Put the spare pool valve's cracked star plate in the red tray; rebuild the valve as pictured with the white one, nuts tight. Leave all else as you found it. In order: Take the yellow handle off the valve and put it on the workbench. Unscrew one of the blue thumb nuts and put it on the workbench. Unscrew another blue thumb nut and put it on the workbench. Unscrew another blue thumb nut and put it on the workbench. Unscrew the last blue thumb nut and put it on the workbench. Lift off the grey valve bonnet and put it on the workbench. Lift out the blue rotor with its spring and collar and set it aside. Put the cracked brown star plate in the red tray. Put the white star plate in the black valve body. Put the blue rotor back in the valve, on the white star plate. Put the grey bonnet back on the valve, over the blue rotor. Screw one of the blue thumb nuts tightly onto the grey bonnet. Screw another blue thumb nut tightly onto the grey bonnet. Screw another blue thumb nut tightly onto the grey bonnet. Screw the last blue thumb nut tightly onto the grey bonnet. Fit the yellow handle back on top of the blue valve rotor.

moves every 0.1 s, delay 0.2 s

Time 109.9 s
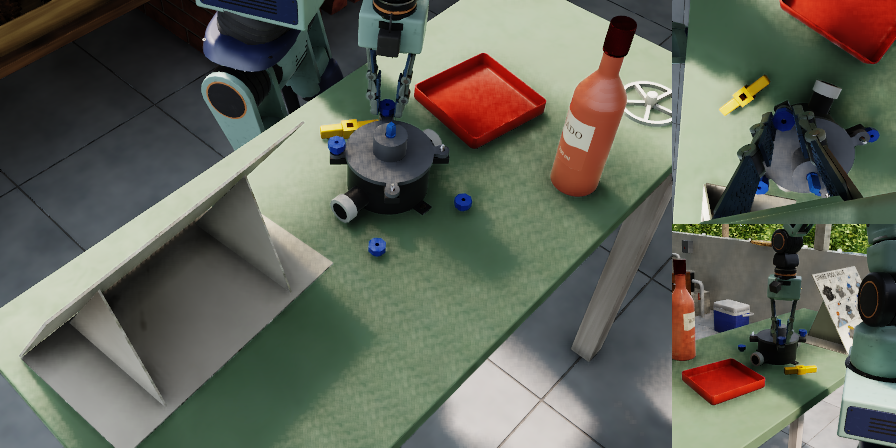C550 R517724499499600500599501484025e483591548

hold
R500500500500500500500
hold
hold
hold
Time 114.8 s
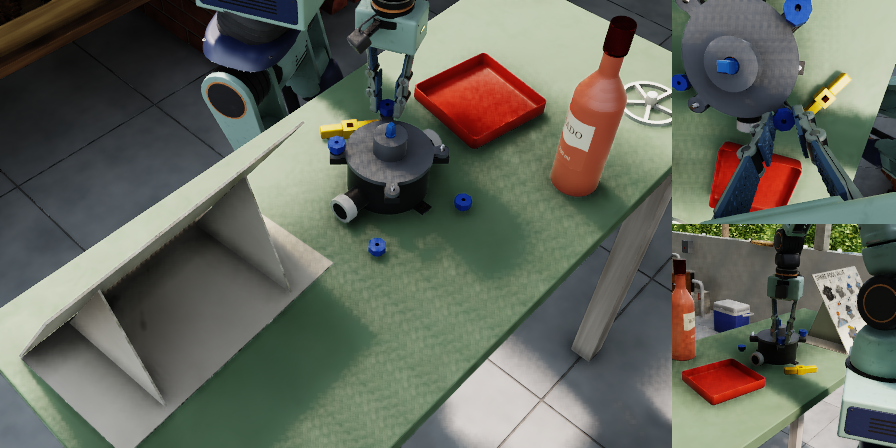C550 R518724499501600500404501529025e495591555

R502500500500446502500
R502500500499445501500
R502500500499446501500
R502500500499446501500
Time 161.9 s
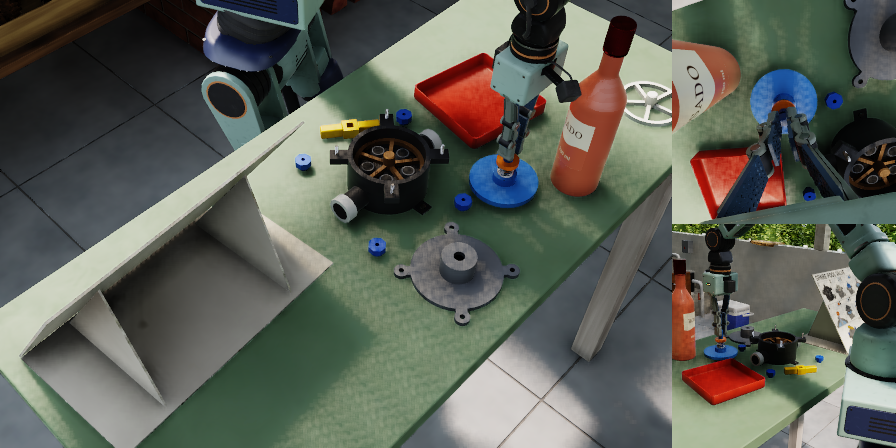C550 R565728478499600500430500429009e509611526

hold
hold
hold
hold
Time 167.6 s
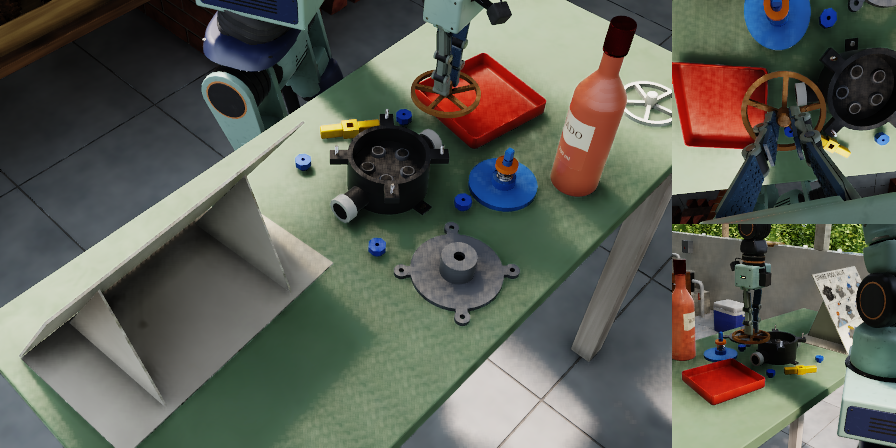C550 R543716506499600499442499419017e491591550

R532510535500495500500e514504498
R528511530500496500500
R520509520501497499500
R511507512501497499500
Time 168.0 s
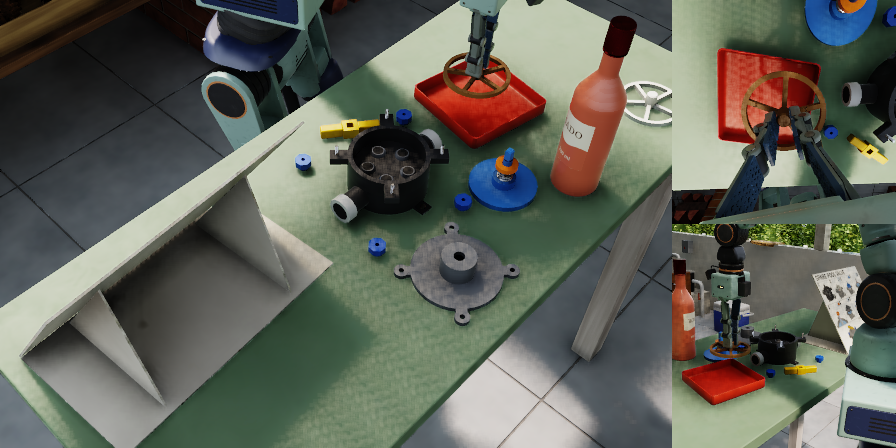C550 R557720521499600499449499414017e497592550

R505504505
hold
hold
hold
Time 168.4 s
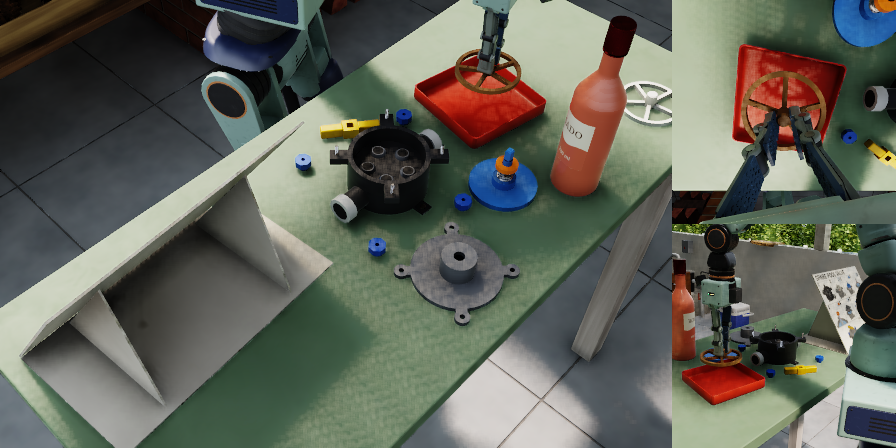C550 R561723526500600500452500412017e501594549

R498505501
R496513503
R495524503
R497531502
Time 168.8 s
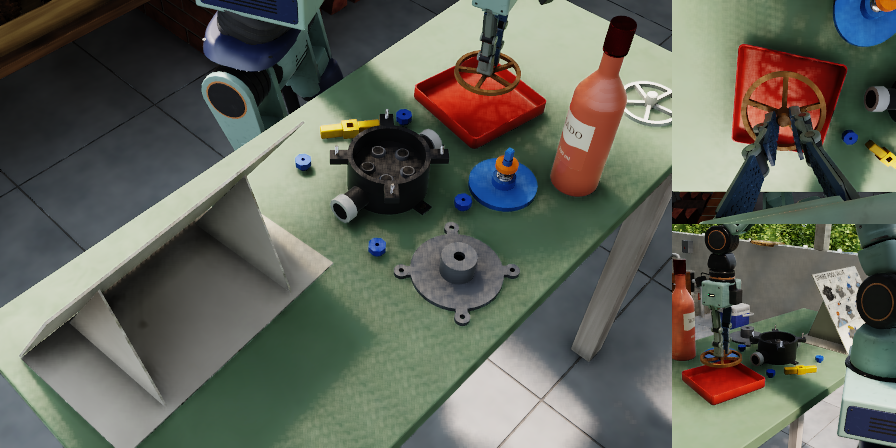C550 R561725526500600500452500413017e501594549

R498533501
R499529501
R500519501
R500511500499500500519
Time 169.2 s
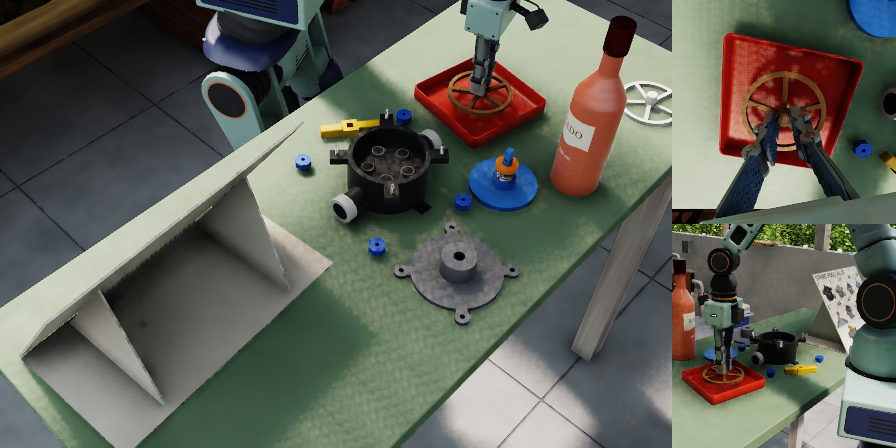C550 R559738527500600500452500413017e507599544

hold
R500501500
hold
R500500500
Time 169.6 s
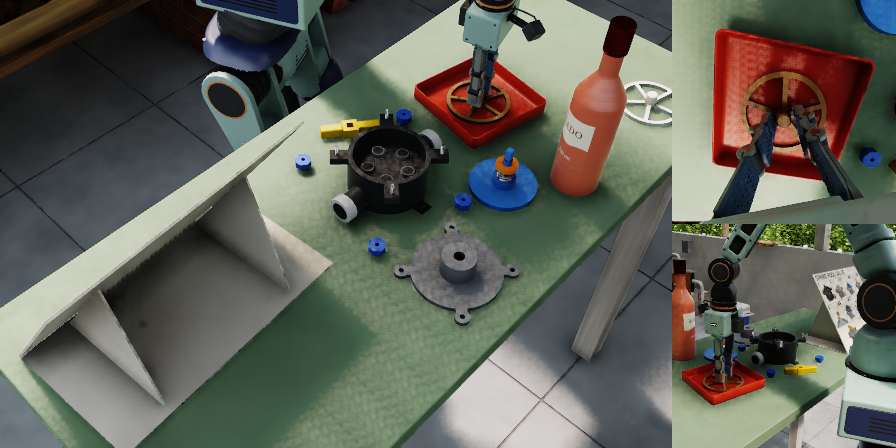C550 R559742527500600500452499413032e510601542

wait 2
R500494500
R501487500
R503481500500501499500
R507480500
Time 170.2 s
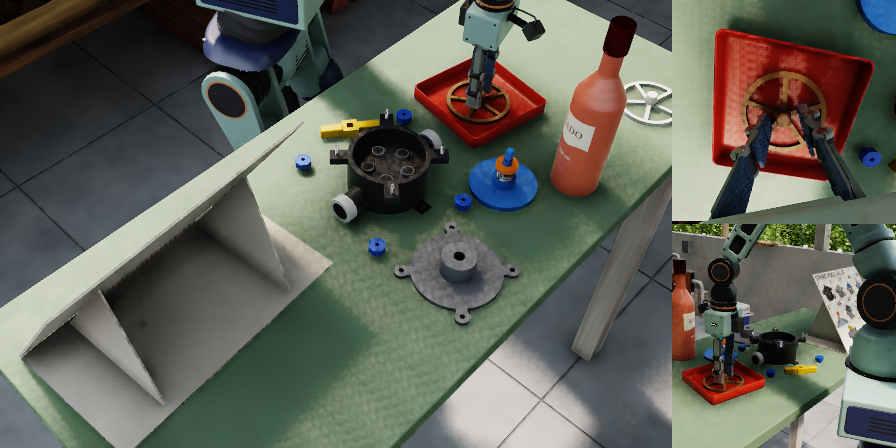C550 R559741527500600500452499413036e510601543

R521482499500502500500
R536485500500504501500
R547489500500505501500
R552492499500505500500e525517492
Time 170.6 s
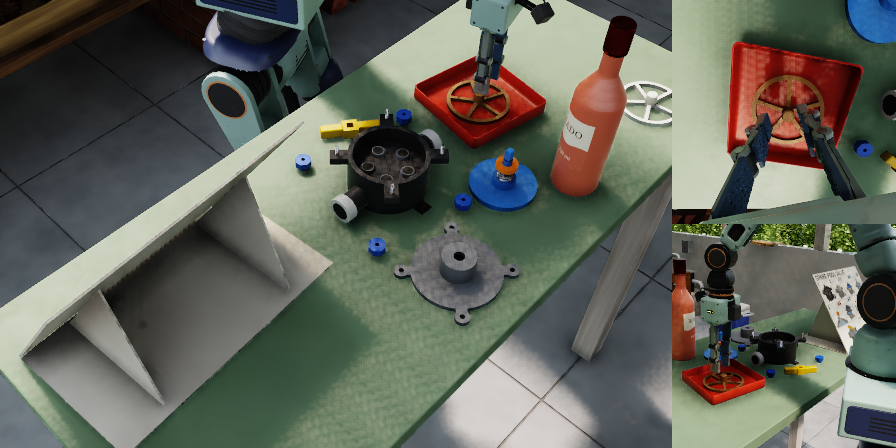C550 R564733527501600499450500413036e508598546

R554494499500505499500
R555495499500506499500
R556496500500506499500
R556498499500505499500
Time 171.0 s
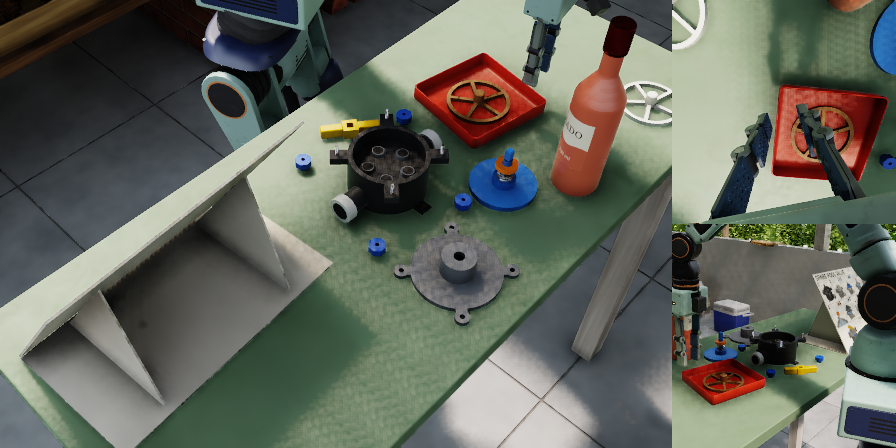C550 R585729527500600500444500417036e519605543

R555499498500505500500
R556499499499505499500
R556501500499505499500
R552503499499505499500
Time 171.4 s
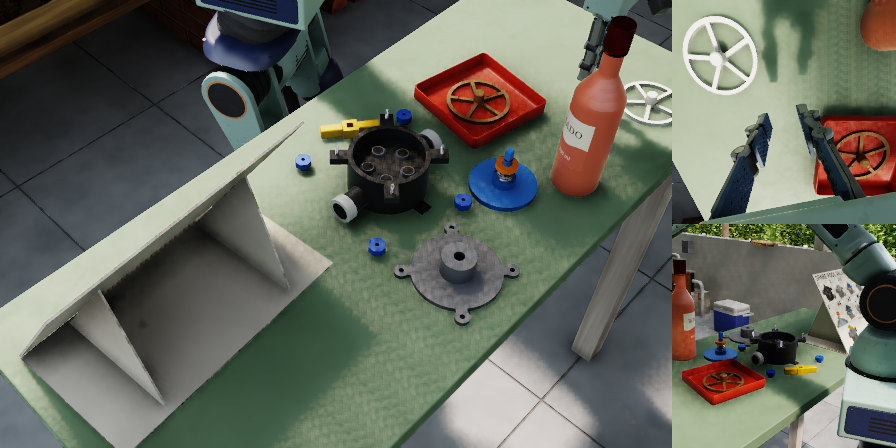C550 R609727527499600501437500422036e534618543

R544505498499505499500
R532507499
R516510499500502498500
R506511499500501498500
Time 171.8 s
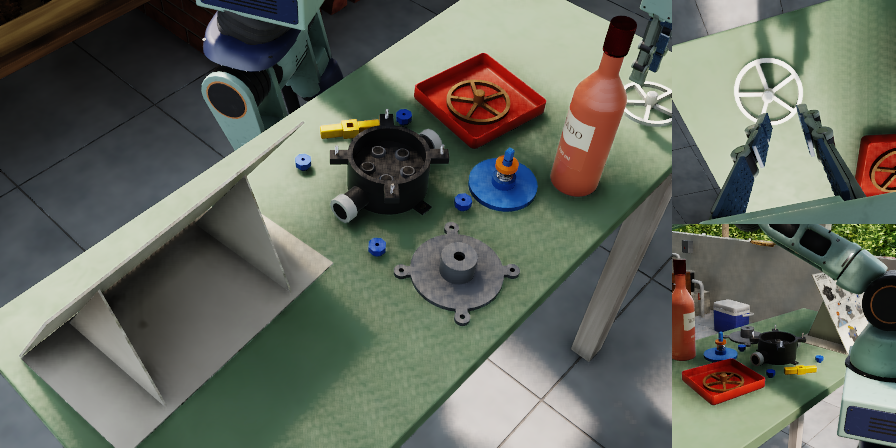C550 R631729527498600500431499427036e549637546

R501508499
hold
hold
hold
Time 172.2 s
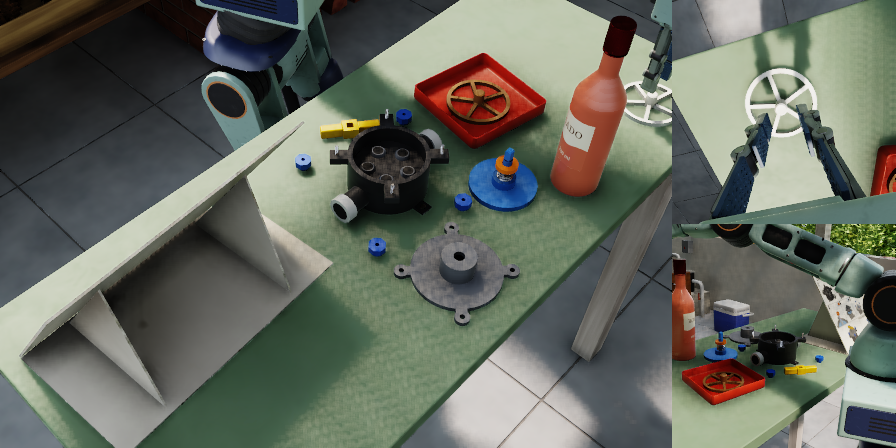C550 R635733527500600500430500428036e553643547

R501504500
R502509500
R502516501
R502520501
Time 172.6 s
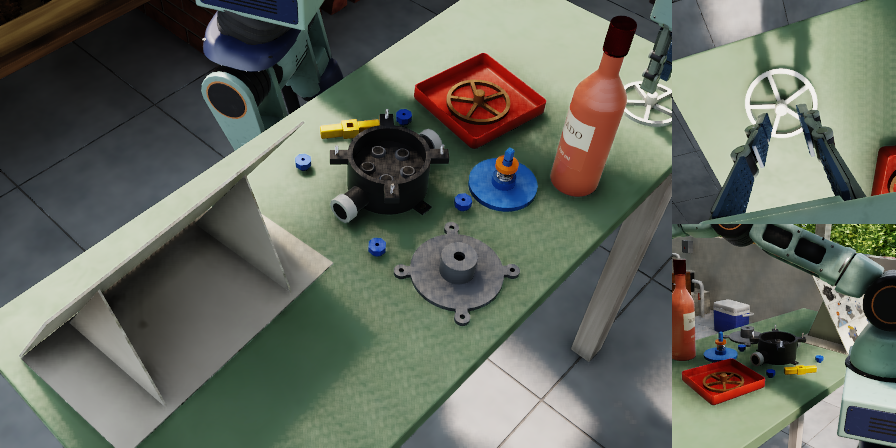C550 R635733527500600500430500428036e552643547

R501518501
R501511500
R500506500
hold
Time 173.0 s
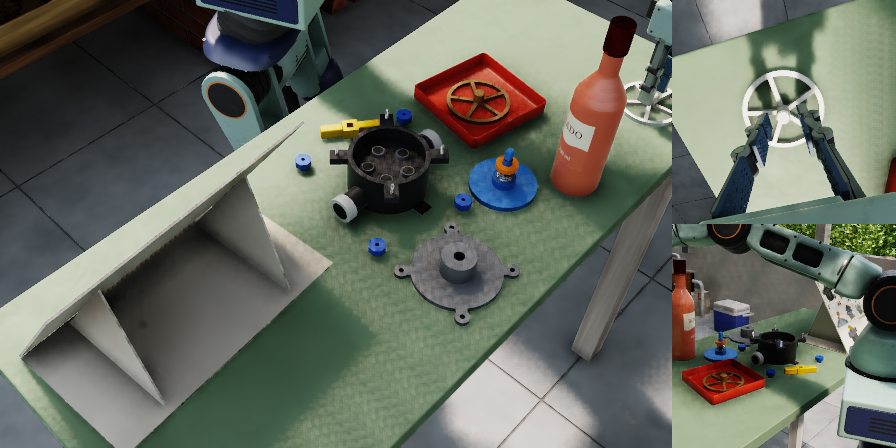C550 R636741527500600500430500428036e554647547

hold
R500499500500500500474
hold
hold
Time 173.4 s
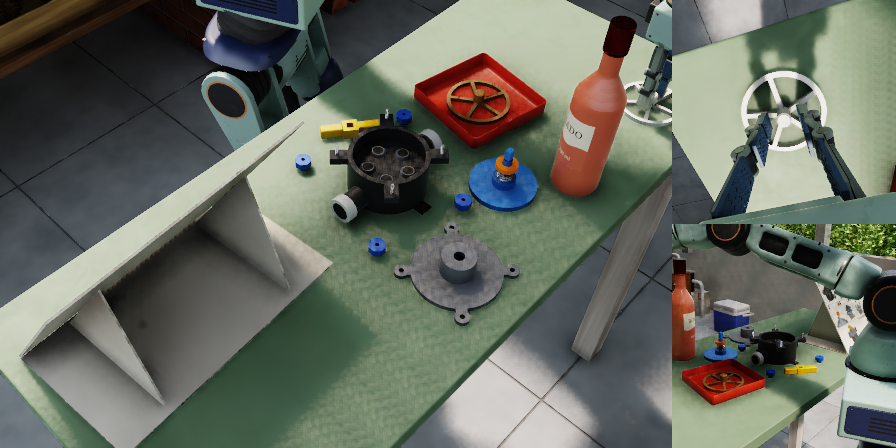C550 R636742527500600500430500428036e554648547

hold
hold
hold
hold
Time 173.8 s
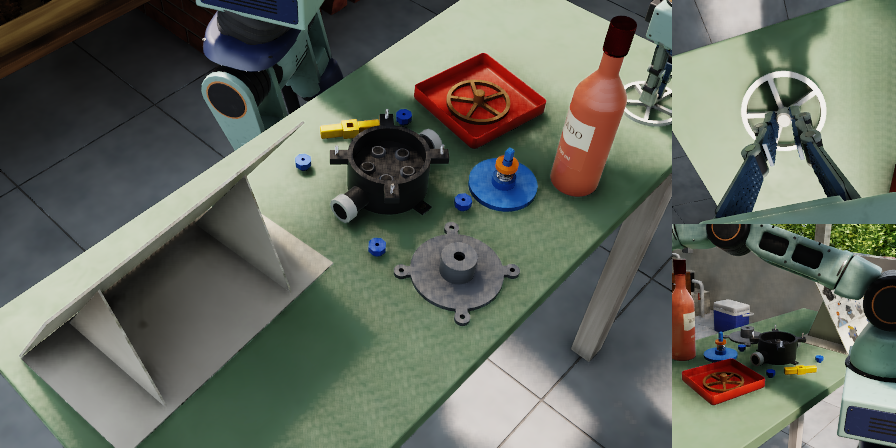C550 R636742527500600500430500428018e554648547

hold
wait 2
R500494500
R499486500
R492476500500501500500
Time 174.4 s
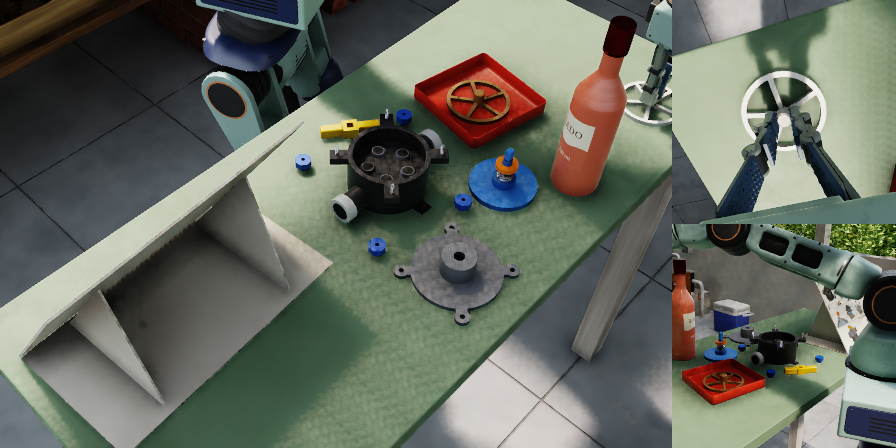C550 R636742527500600500430500428017e554648547

R483469499500503500500e485467495
R470467498500504500500e474454493
R458470498500504500500e466448493
R452476497501504501500e463451496
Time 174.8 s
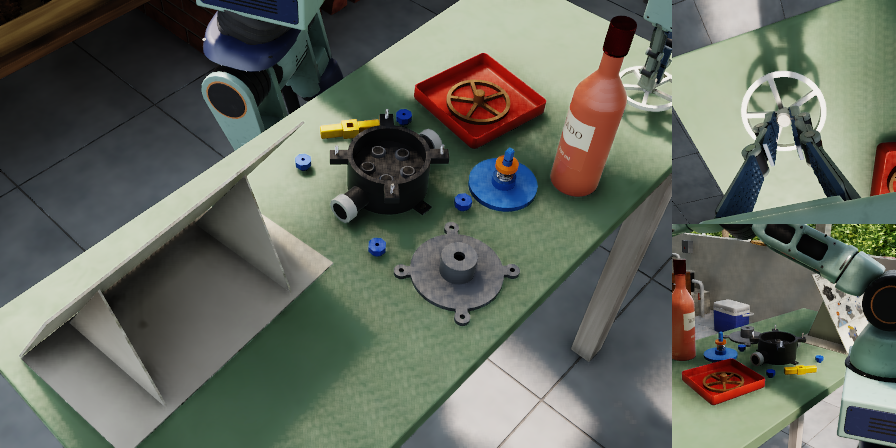C550 R632731527501600500428500430017e550639546

R449480495501504501500e463456498
R449485493501504501500e464463500
R447486492500505501500e463466501
R448487490500505501500e464471502
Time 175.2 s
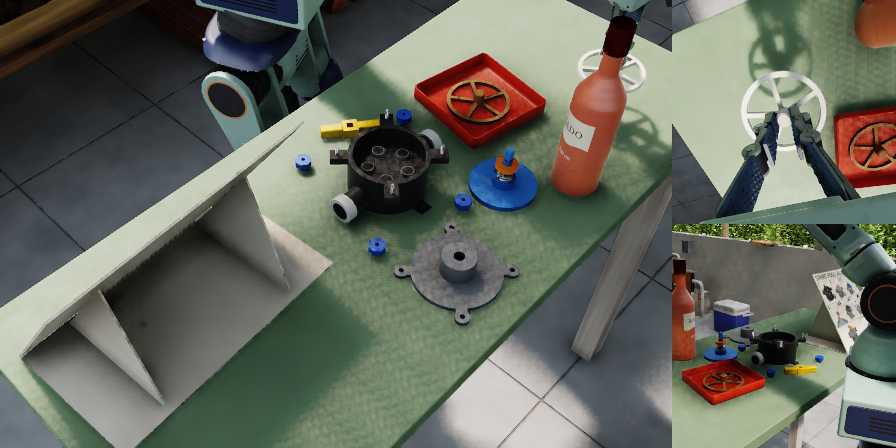C550 R611722525501600500424501435017e535618544

R449489488501504501500e466474504
R449491486501504501500e468478505
R450492484500504501500e468481505
R449492482500504501500
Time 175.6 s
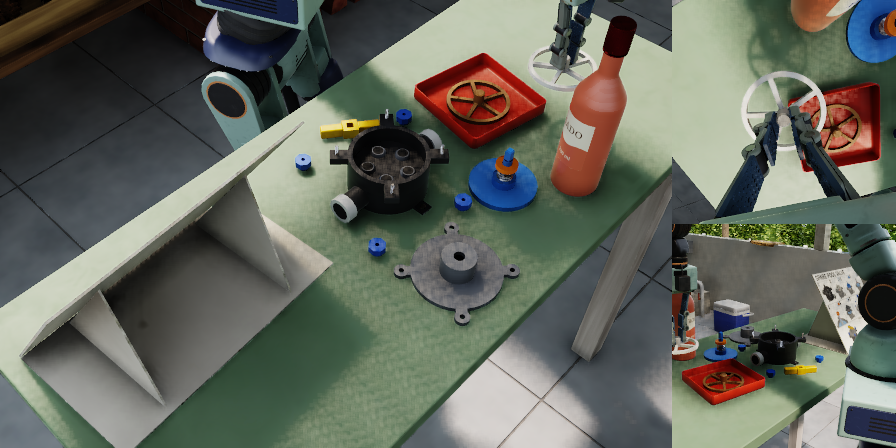C550 R588716520501600500420501440017e518603546

R449493480501505501500
R450495478500505501500
R452496477500504501500
R453496475500504501500
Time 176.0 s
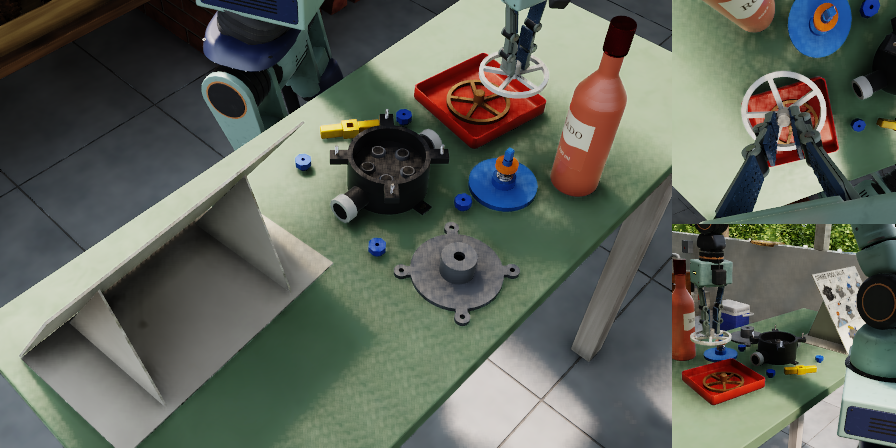C550 R566713512501600500416501446017e504596548

R452497473500505501500
R454499472500505501500
R454500470500504501500
R455502468500504501500
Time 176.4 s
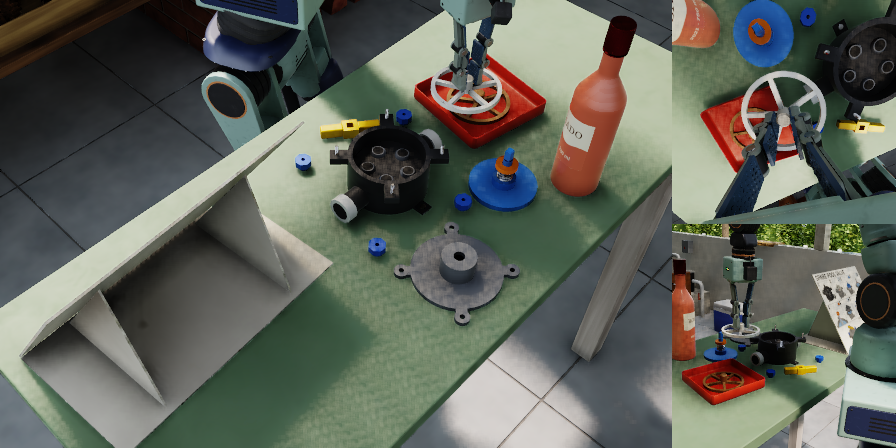C550 R546712501501600500413500452017e495592550

R456504467500504501500
R460507468500504500500
R464511470499504500500
R475515479499503501500
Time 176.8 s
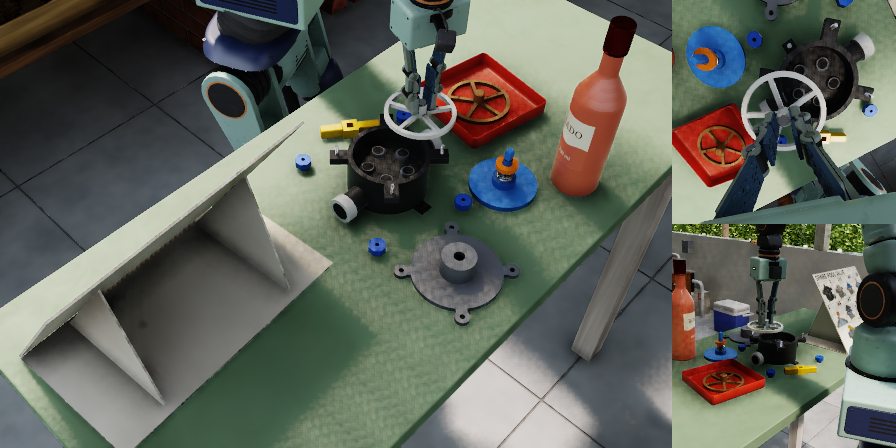C550 R527713487500600501410500457017e489592547

R487518488499502501500
R495517495
R498514499
R500508501
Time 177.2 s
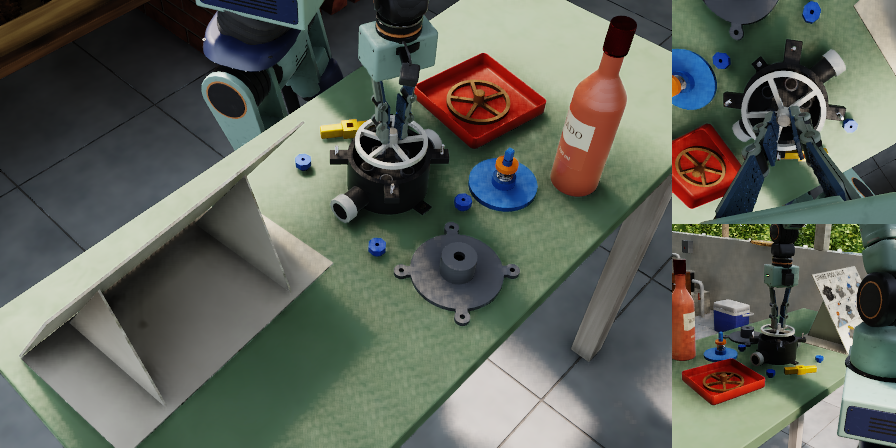C550 R518720479500600500408500461017e487595540

hold
hold
hold
R500501500
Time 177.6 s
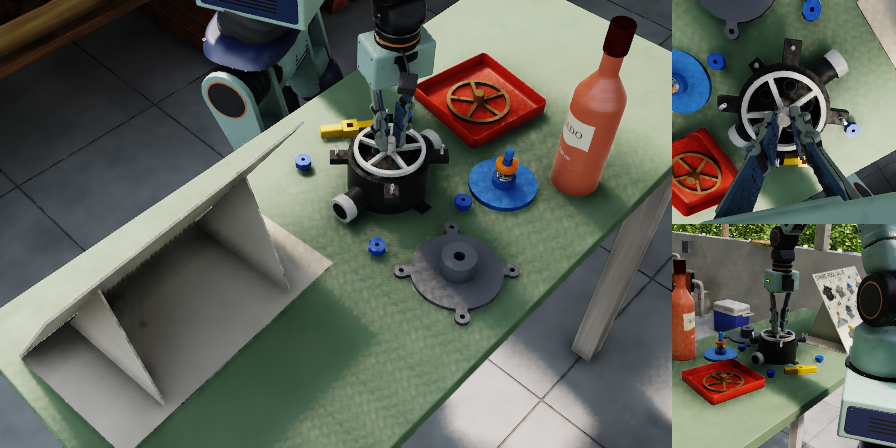C550 R518723479500600500408500461017e488596538

R500504500500501500500
R500505500
R500505500
R500505500
R500505500
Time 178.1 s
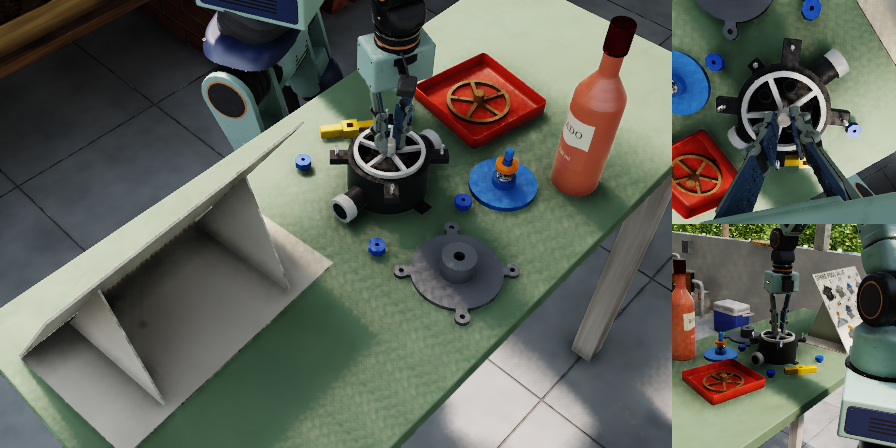C550 R518724479500600500408500461017e488597538

R500505500
R500505500
R500505500
R500505500
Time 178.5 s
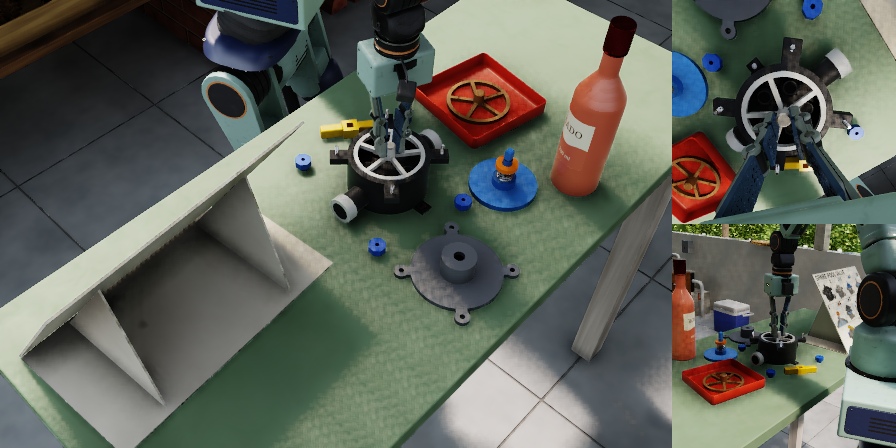C550 R518726478500600500408500461017e489598536

R500505500
R500505500
R500505500
R500505500
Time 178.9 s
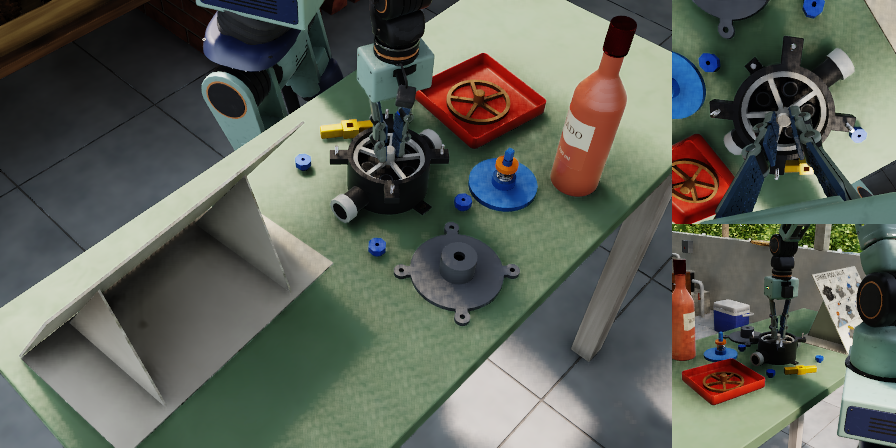C550 R518729478500600500408500461017e489598535

R500505500
R500505500e497502495
R500504500e497502495
R500504500e499502497
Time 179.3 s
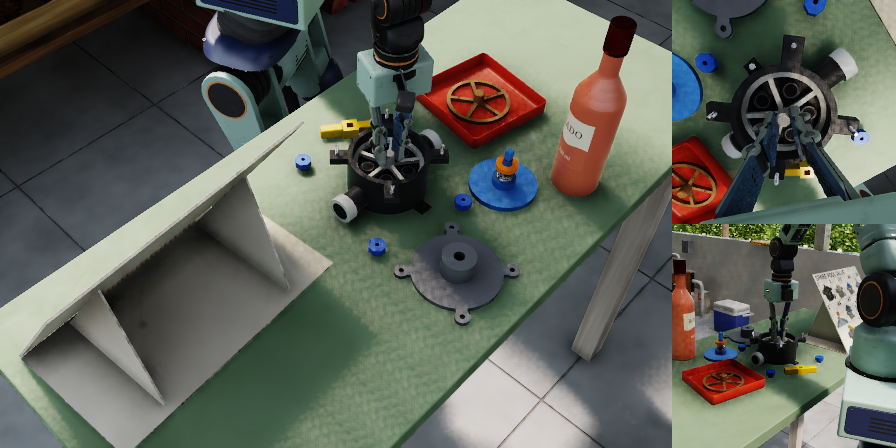C550 R518731478500600500408500461017e489599534

R500500500e501500501
hold
hold
hold
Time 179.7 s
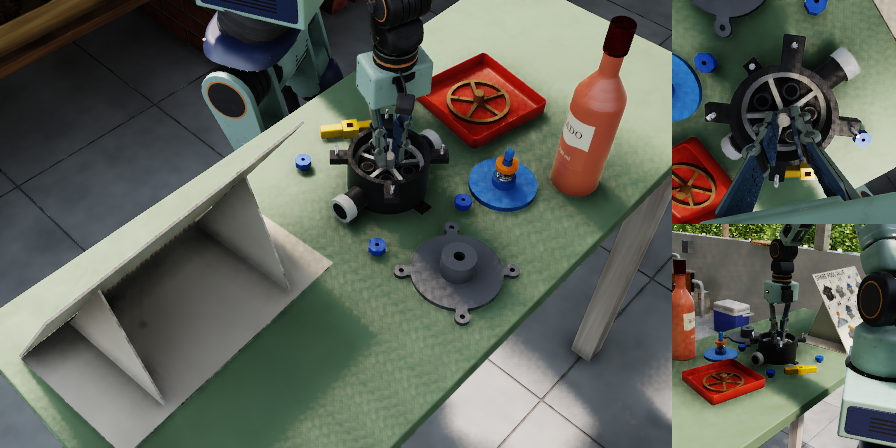C550 R518732479500600500408500461017e488600533

hold
hold
R500500500500500500518
hold
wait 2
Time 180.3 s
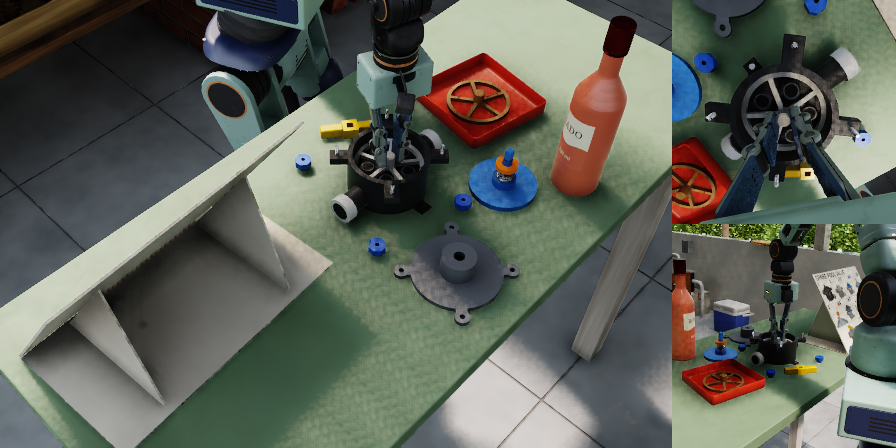C550 R518732479500600500408500461018e489600533

hold
hold
R500497500
R500492500
R501485500500499500494
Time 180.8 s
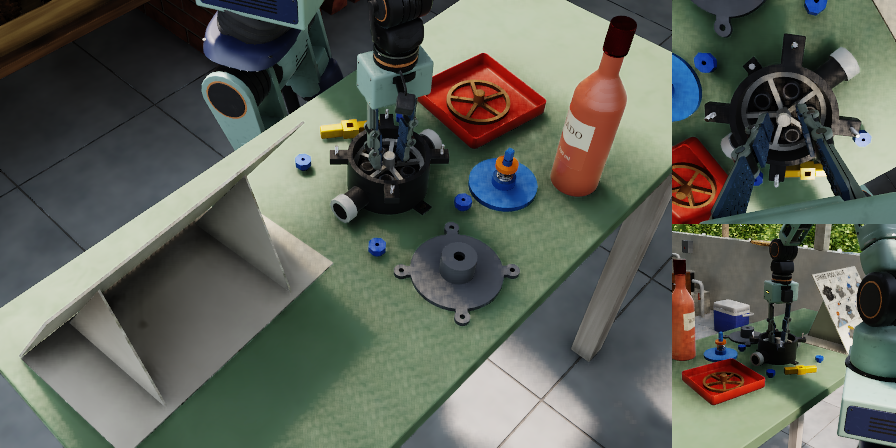C550 R518732479500600500408500461035e489600533

R504478500500498500500
R513475499500495500500
R528476499501492500500
R540479499501490500500
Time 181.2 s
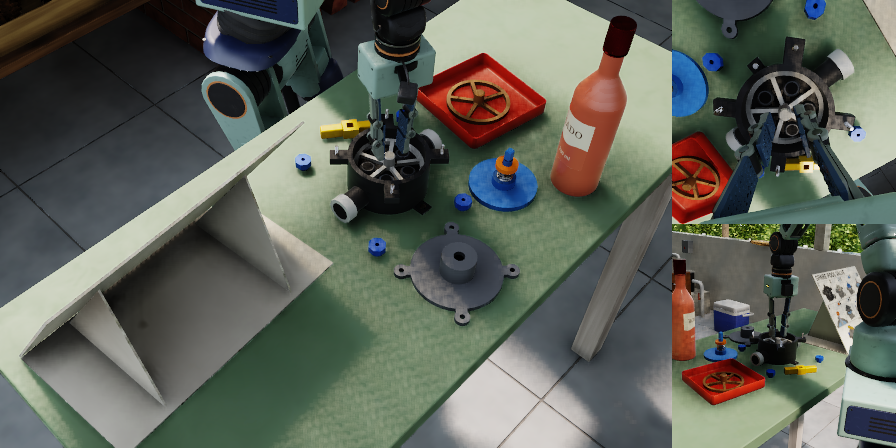C550 R519726478500600499408500460029e488597536

R547483498500489500500
R549488498500489500500
R551491498500489500500
R550494498500489500500
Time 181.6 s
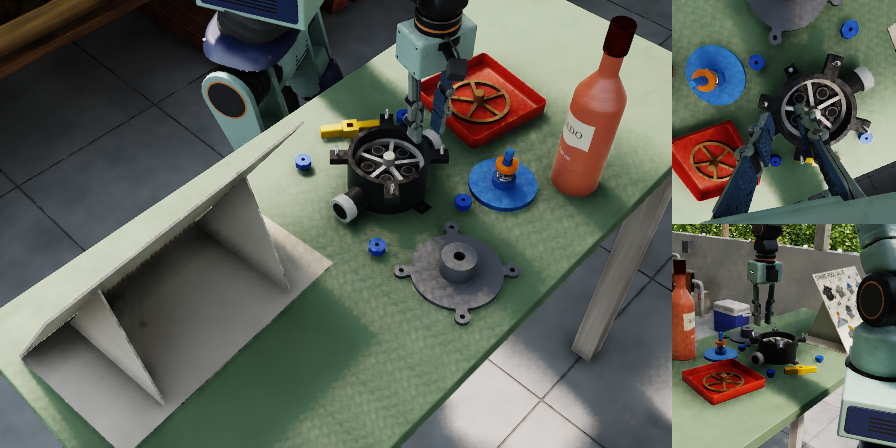C550 R534716478500600500415500448029e492597537

R549497499500489500500
R542502499500490500500
R531506499499493499500
R519509499499495499500
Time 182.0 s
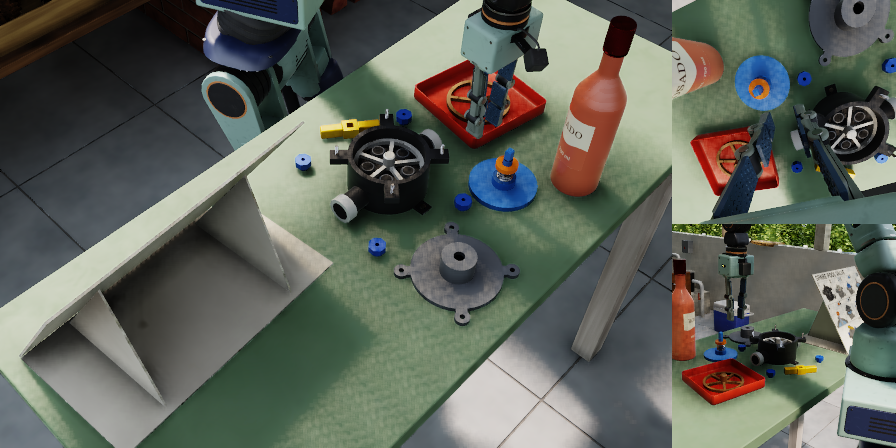C550 R556713478499600500425500434029e502603533

R508511499
R502510499
R500505500
hold
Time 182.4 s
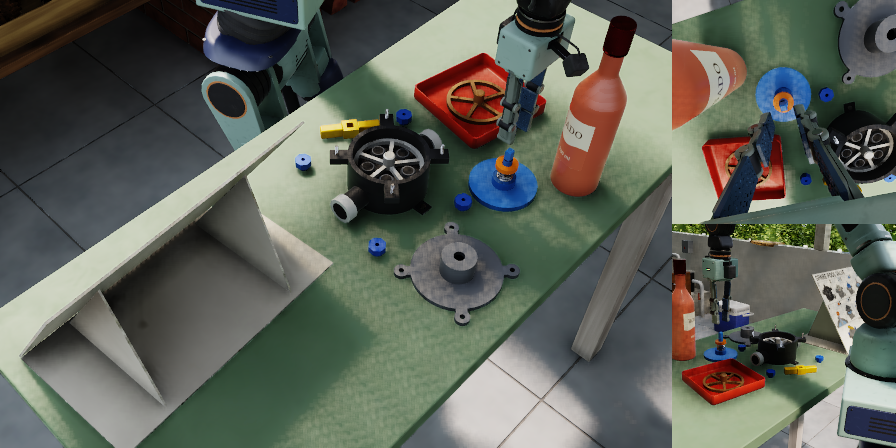C550 R565717477500600500430500428029e507608530

hold
hold
R500505500
R500511500
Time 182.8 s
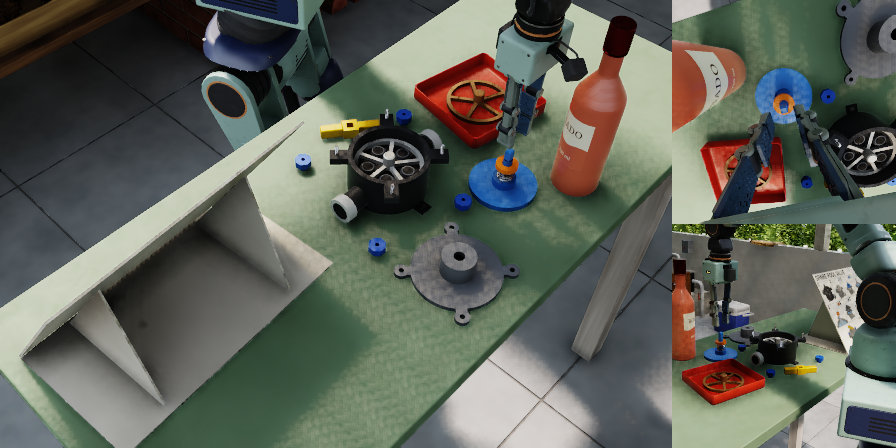C550 R565718478500600500430500428029e507608530

R499519500
R499524501e501509491
R500521501e501508491
R500514500e502505495
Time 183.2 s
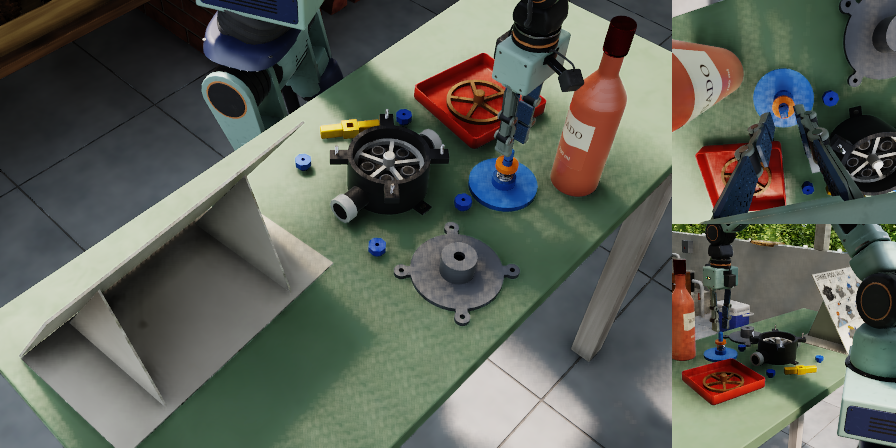C550 R565724478500600500430500428029e508609528

R500507500
hold
hold
R500499500500500500470
